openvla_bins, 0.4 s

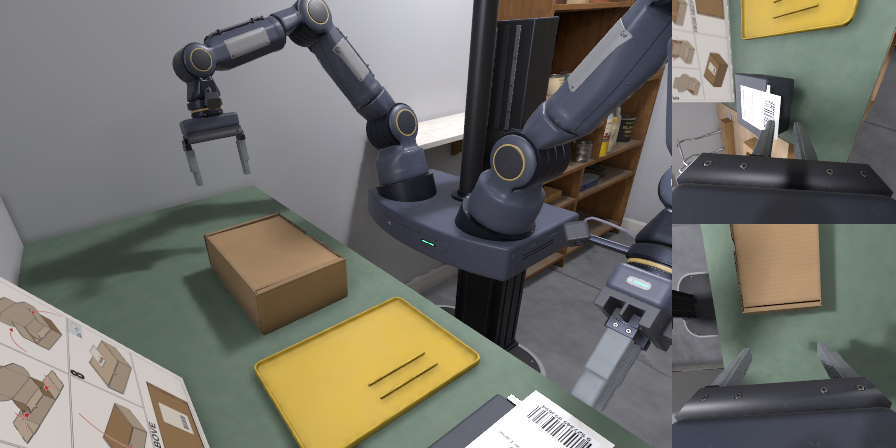R -242 -107 841, 18 95 27, -83 29 -48, 94. L 253 166 387, -51 86 1, 66 38 64, 26. Base. Camera 1205, -6 -90 -43

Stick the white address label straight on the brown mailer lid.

128 128 128 128 128 128 218 115 138 124 128 128 128 60 128 128 128
